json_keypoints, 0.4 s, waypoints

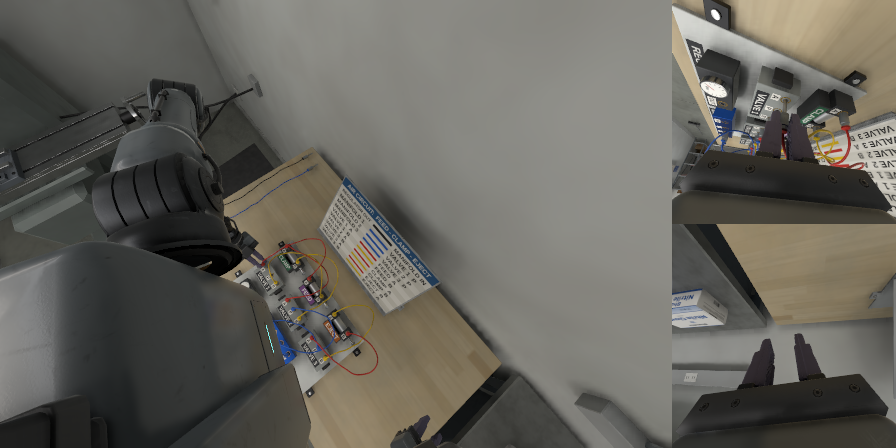R 299 -276 216, 68 1 -73, -18 97 -16, 31. L -1 330 93, 29 -49 -82, 87 49 2, 13. Base. Head 68 69. Camera 181 52 964, 14 34 -93, 93 -37 0
{"right": {"points": [217.3, -277.4, 303.4, 303.8, -301.0, 219.7, 294.7, -251.9, 211.8]}, "left": {"points": [-36.3, 388.8, 191.3, 13.0, 337.7, 93.2, -16.0, 321.5, 92.6]}, "base": [0.0, 0.0, 0.000], "head": [1.186, 1.201]}

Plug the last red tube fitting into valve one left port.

{"left": {"points": [-36.3, 388.8, 184.8, 7.3, 334.5, 86.6, -10.2, 324.7, 86.2]}, "base": [0.1, 0.1, 0.000], "head": [1.185, 1.201]}
